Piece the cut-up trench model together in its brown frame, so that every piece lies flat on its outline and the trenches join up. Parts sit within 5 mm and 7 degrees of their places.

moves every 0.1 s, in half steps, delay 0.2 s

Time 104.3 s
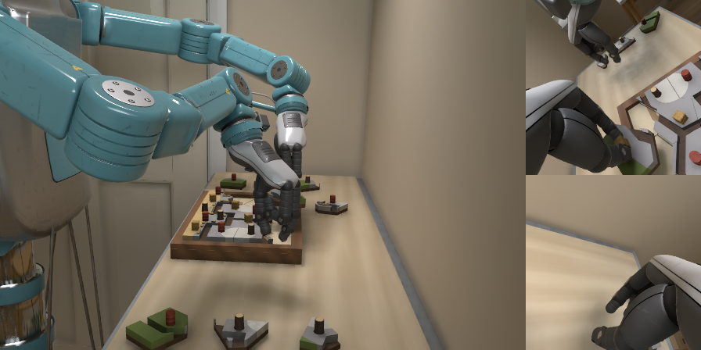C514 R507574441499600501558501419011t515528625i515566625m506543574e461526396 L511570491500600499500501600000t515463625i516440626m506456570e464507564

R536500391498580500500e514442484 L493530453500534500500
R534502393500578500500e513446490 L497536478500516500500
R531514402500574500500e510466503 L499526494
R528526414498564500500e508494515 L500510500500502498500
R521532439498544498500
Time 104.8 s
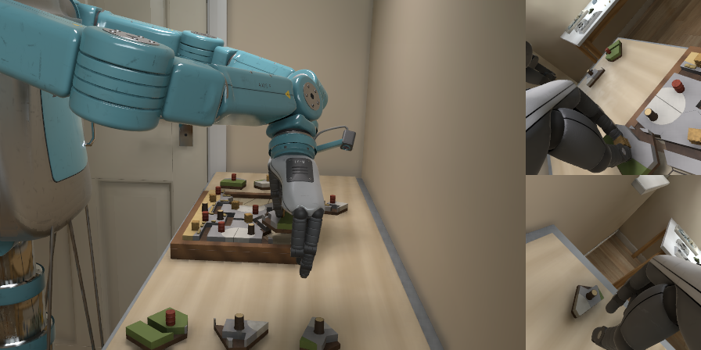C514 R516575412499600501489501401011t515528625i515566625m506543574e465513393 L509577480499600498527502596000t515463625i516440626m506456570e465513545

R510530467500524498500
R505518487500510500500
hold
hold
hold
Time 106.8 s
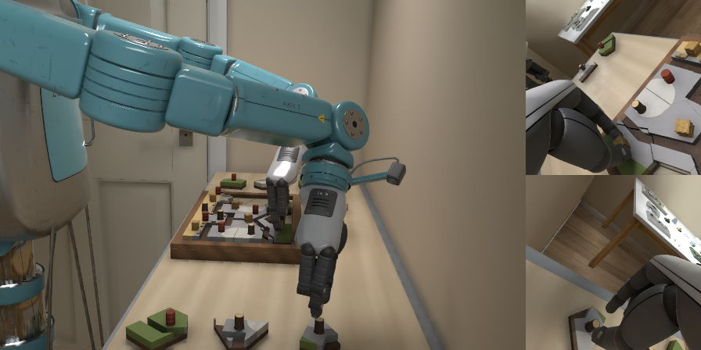C514 R519581404499600500467500406011t515528625i515566625m506543574e466515396 L508583481499600499526501596000t515463625i515440626m506456570e465516545

L500502496
hold
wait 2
Lt500498499i500502499
L500502500t499500500i500499500
Lt500501500
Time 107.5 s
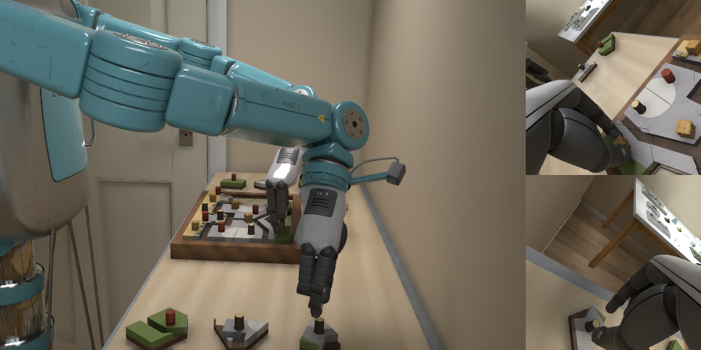C514 R519581404499600500467500406011t515528625i515566625m506543574e466515396 L508583480499600499526501596001t515464625i516440625m506456570e465516544

L500500500t500502500i500498500
L500492500t500502500i499497500
L500482500t500503500i499497500
L500464500t500507500i499495500m500500502
L500452504500498500500i500497500
L508462515500490500500t501504500m500500502
L515484528500478500500m500500502
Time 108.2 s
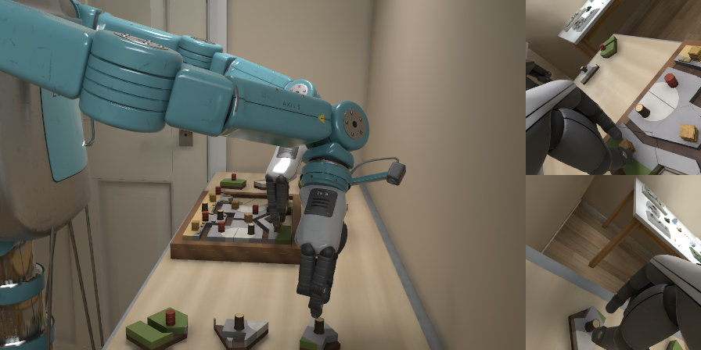C514 R519581404499600500467500406011t515528625i515566625m506543574e466515396 L508578480499600499526501596009t514469625i515436626m506456571e465513547

R500500500 L528496553500460500500
L539500576500444500500e489480584
L545500592500434500500m500500501
L545500593500430500500
L547500593500430500500
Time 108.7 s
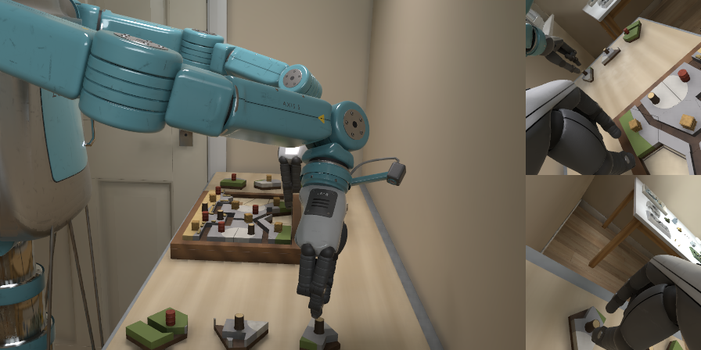C514 R519581404499600500467500406011t515528625i515566625m506543574e466515396 L515574493500600500492500600012t515472625i515434626m506456574e464508565

L547500595500430500500
L547500595500428500500e487460542
L549498593500428500500e491454527
L549498593500428500500
L547504593500430500500
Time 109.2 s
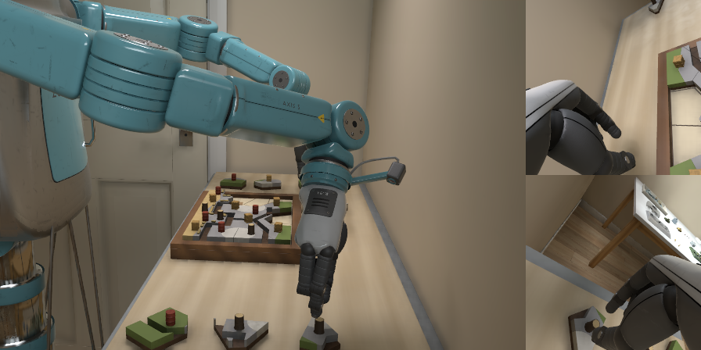C514 R519581404499600500467500406011t515528625i515566625m506543574e466515396 L528574519500600500433500574012t515472625i515434626m506456574e459499578

L544518586500436500500
L539530574502444500500e503514494
L526534549502460500500
L513528525500478500500
L505516509
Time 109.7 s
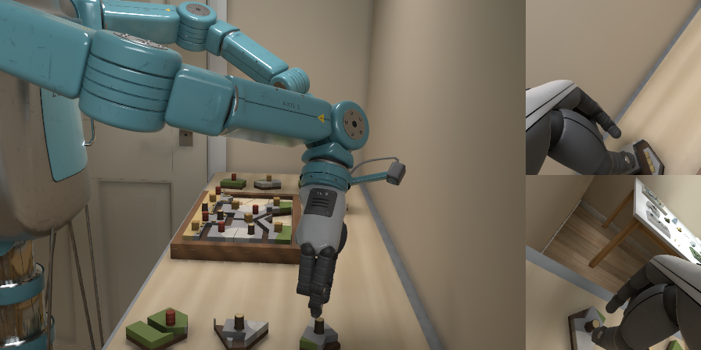C514 R519581404499600500467500406011t515528625i515566625m506543574e466515396 L539578541500600500404500527012t515472625i515434626m506456574e459499579

hold
hold
hold
L500506500
L500512500t500495500i500503500
L500522500500498500500t500493500i500506500
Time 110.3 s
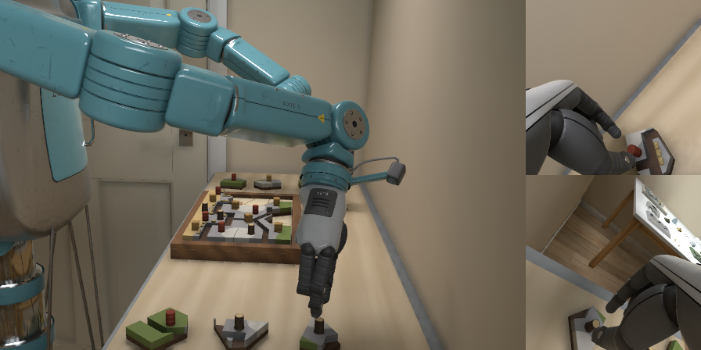C514 R519581404499600500467500406011t515528625i515566625m506543574e466515396 L540581543500600500402500521012t515472625i515434626m506456574e459500578

L500528500
L500528500t500493500i501506500
L502522498t500494500i501506500
Lt500498499
L500506500t500495498i500504498m500500499
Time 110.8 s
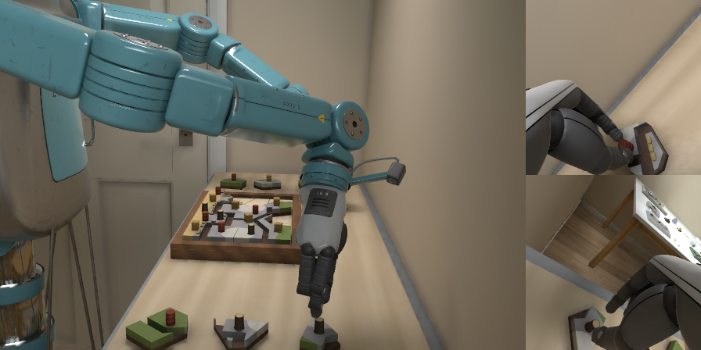C514 R519581404499600500467500406011t515528625i515566625m506543574e466515396 L541587543500600500402500520002t515465625i516440626m506456574e460504576

Lt501495498m500500497
hold
Lm500500497
L500496500
L500480500
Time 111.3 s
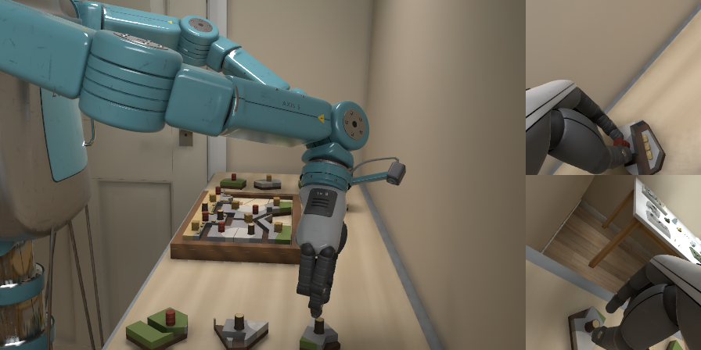C514 R519581404499600500467500406011t515528625i515566625m506543574e466515396 L541588543500600500402500520001t515464625i516441625m507456572e460505576

L500462500
L500448500
L500444500e495460513
L500456500
L500474500
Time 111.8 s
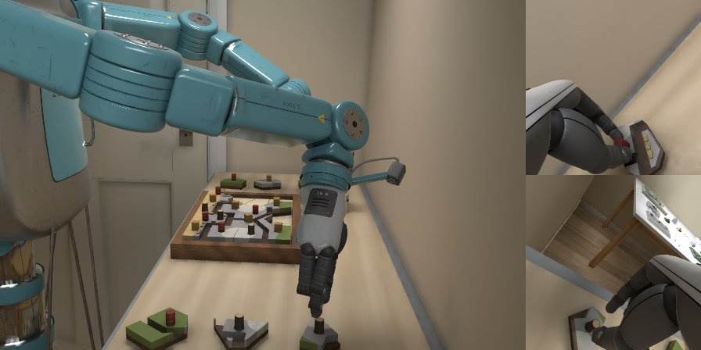C514 R519581404499600500467500406011t515528625i515566625m506543574e466515396 L540580543500600500402500520001t515464625i516441625m507456570e459498579

L500490500
hold
hold
L494490497500506500500
L481480492500514500500
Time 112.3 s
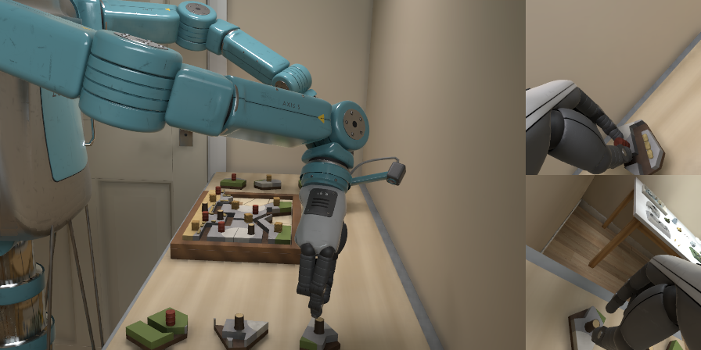C514 R519581404499600500467500406011t515528625i515566625m506543574e466515396 L541575543500600500402500520001t515464625i516441625m507456570e459496579

L456476485500530500500
L431478476498548502500
L412486468498560502500
L403496465498568502500
L399502463498570504500e468514540
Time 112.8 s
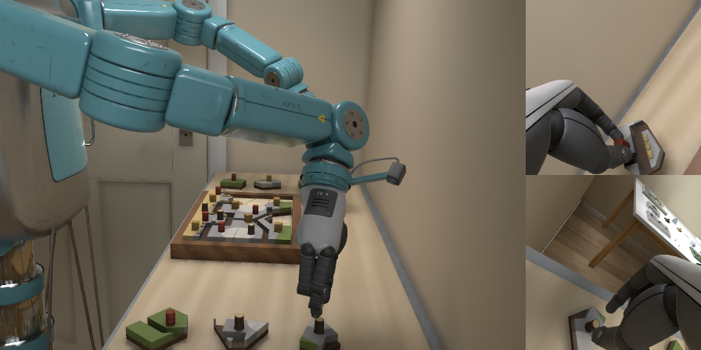C514 R519581404499600500467500406011t515528625i515566625m506543574e466515396 L530570539500600500411500545001t515464625i516441625m507456570e453493589

L399502463498570504500e473516531
L399502461498570504500e477520525
L405504465498568504500e484522516
L424518470498554504500
L447534480500538504500
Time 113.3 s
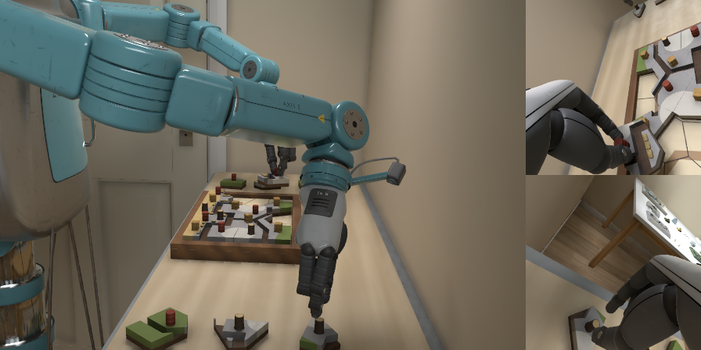C514 R519581404499600500467500406011t515528625i515566625m506543574e466515396 L503570529498600500455499589001t515464625i516441625m507456570e446497597

L471536489500522504500
L489526495
L498514500
hold
L500500500
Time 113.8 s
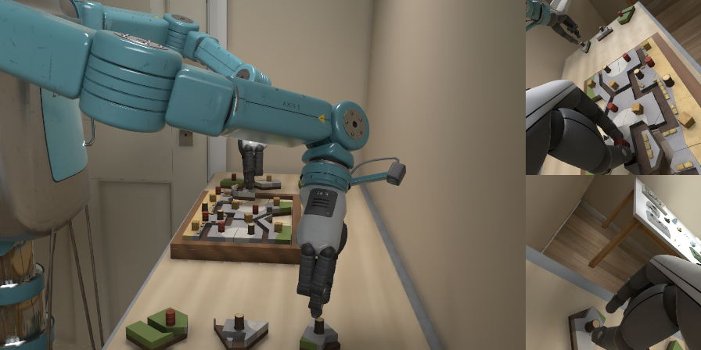C514 R519581404499600500467500406011t515528625i515566625m506543574e466515396 L493577526496600501478498597001t515464625i516441625m507456570e446503596

hold
L500500500
R500504500 L500504500
R500510500t500504499i500498500 L500510500
R500522500t500506499i500496500 L500518500
R500530498t500506500 L500522500
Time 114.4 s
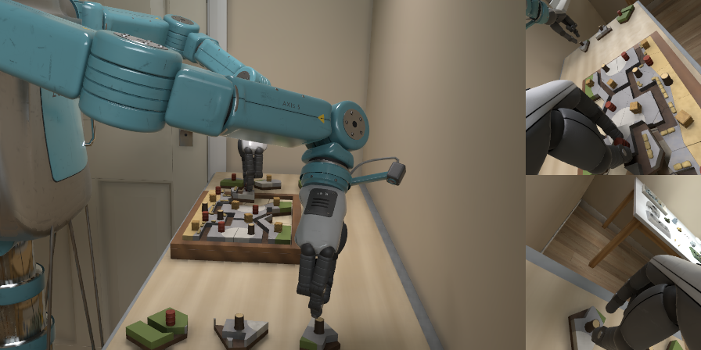C514 R519582404499600500467500406011t515528625i515566625m506543574e466516396 L493578526495600501478498597001t515464625i516441625m507456570e446503596

R500528498500500498500i500496500 L500520500
R500522498t500503500i500496500 L500516500
R500512500t500504500i500496500 L496510498
Rt500505500i501495500 L492504499
Rt500503499i500497499m500500499 L492500499
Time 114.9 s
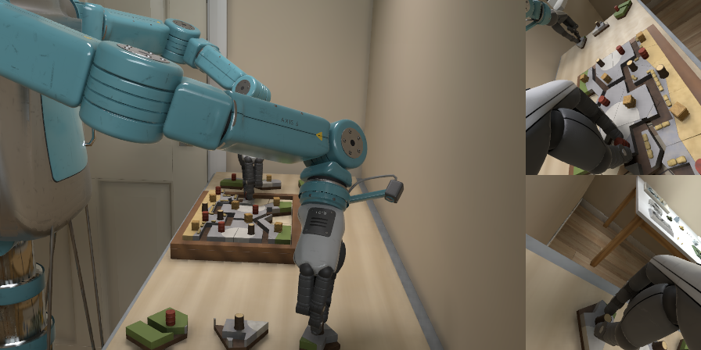C514 R519588403500600500467500406002t515535625i515561625m506543574e465519398 L493583526495600501478498597001t515464625i516441625m507456570e447506595

Rm500500497 L494500499
R500500500
R500496500m500500497
R500480500m500500498
R500462500
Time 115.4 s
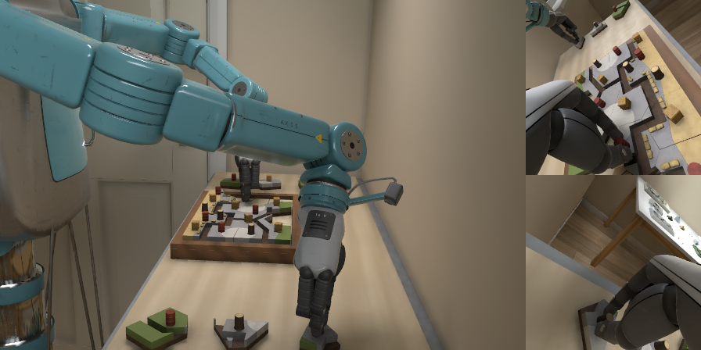C514 R519588403500600500467500406001t515535624i516560625m506544572e465519398 L492583525495600501478498597001t515464625i516441625m507456570e446506596

R500448500
R500444498
R500456500
R500474500
hold
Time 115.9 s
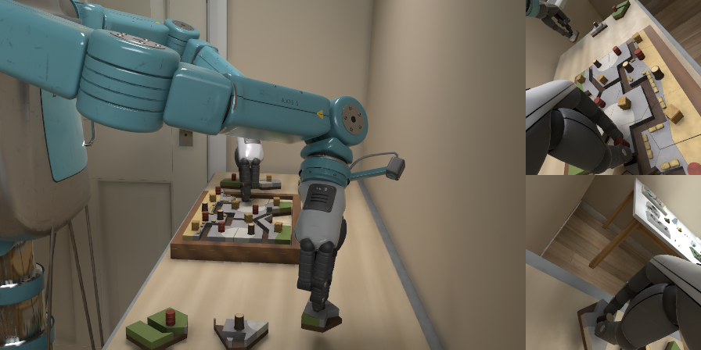C514 R519577403500600500467500406002t515535624i516560625m506544570e465514394 L492583525495600501478498597001t515464625i516441625m507456570e446506596

R500496500
hold
hold
R499492508500494500500 L500502500t501497499i500503499m500500499
R496484521500486500500e504488498 Lt500499500i500501500
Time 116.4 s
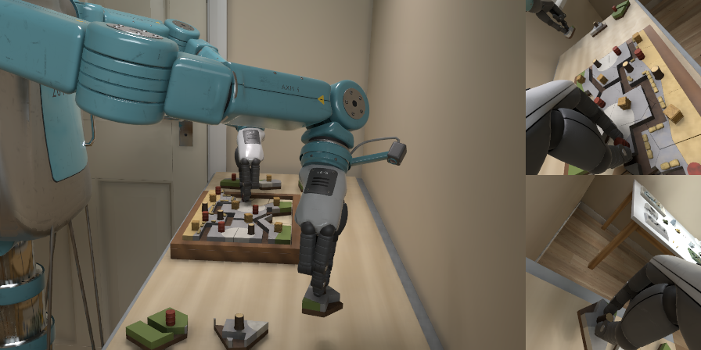C514 R519575403500600500467500406002t515535624i516560625m506544570e465513394 L492583525495600501478498597001t515464625i516441625m507456570e446506596

R494478549500470500500e506474499 L500502500t500501500i500499500m500500501
R489480576500454500500e509470505 L500500500t500501500i500498500m500500501
R485488596500440500500e509480511 L500490500t500502500i500498500
R482496607500434502500e510492521 L500476500t500503500i500497500e500480504
R482498611500430502500e513494529 L500460500t500507500i499495500
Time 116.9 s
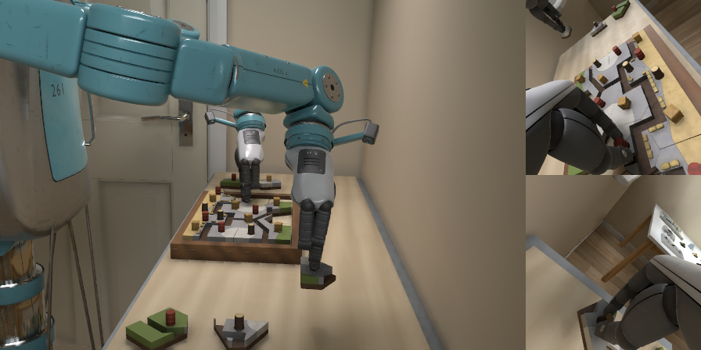C514 R517570419500600500500500400002t515535624i516560625m506544570e467508394 L492582525495600501478498597004t515466625i516439625m507456571e446505596

R482500611500430500500 L500452504500498500500t500505500i499496500m500500502
R482502609500432500500 L503466522500486500500
R482500611500432502500 L509486545500472498500
R482500611500430502500e513490539 L514498573500454498500m500500501
R482500611502430500500e513486541 L519500594500440498500m500501501
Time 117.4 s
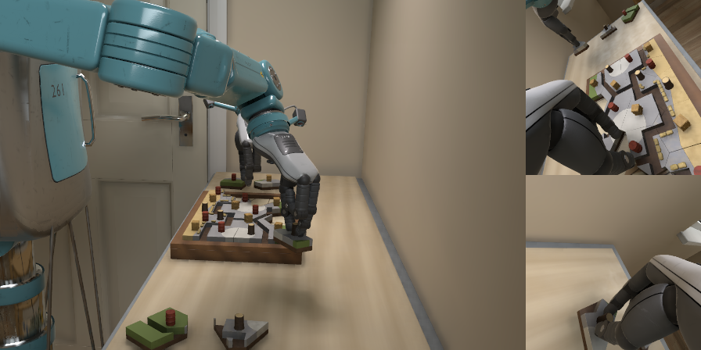C514 R512570448499600499560500420002t515535624i516560625m506544570e470507403 L493574530496600501468498595012t515472625i515435625m507456573e442499600

R482498611502432500500 L520498606500432498500
R482498609500432500500 L520500608500430498500
R484500608500432500500 L522500608502428498500e447488530
R484502608502430500500 L523500610502428498500m499500501e454492523
R484500610502430500500 L523500610502430498500
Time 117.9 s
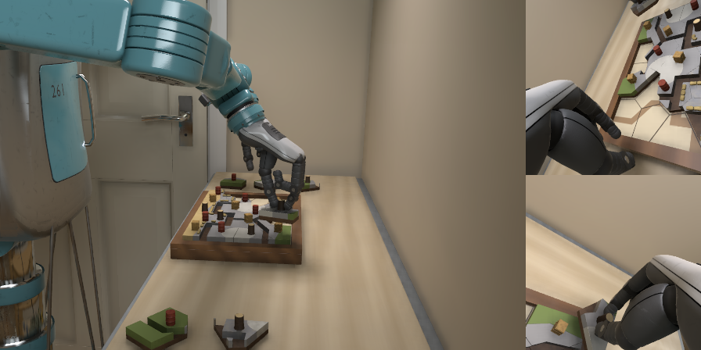C514 R508570477500600498596500471002t515535624i516560625m506544570e473505415 L498574557498600499419499559011t515472625i515435625m507457574e427496611

R482500609500432500500 L520504608502430498500
R482500609500432502500 L519516598502434498500
R484500608502432502500 L518530585502444500500
R484502608502432500500 L513534557502462500500
R486504602502436500500 L507528529502480500500
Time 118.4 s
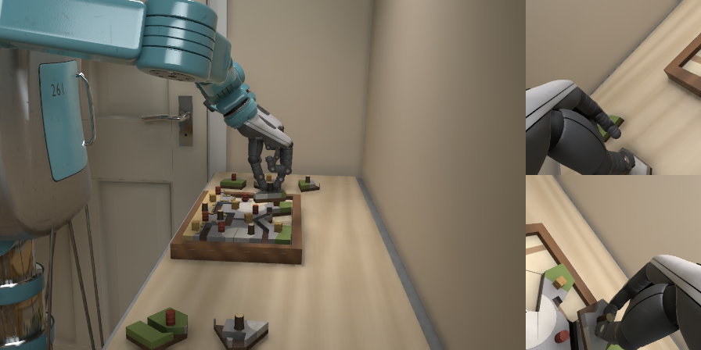C514 R503570507500600498594501535002t515535624i516560625m506544570e473505427 L504577584500600499400500503011t515472625i515435625m506457575e420498614

R487518582502448500500 L503516512
R492530557502464500500e488536536
R497534529502482502500t501503499m500500499e490542517
R499526510502494500500e493534505
R500514500
